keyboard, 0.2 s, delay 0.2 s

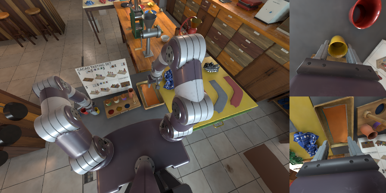R 66 613 449, -5 99 15, -96 0 -29, 60. L -432 798 306, -1 100 1, -37 -1 93, 54. Base. Camera 845, 0 87 49, 100 0 0

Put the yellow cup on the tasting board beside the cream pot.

L> d12 r17 w2 x5
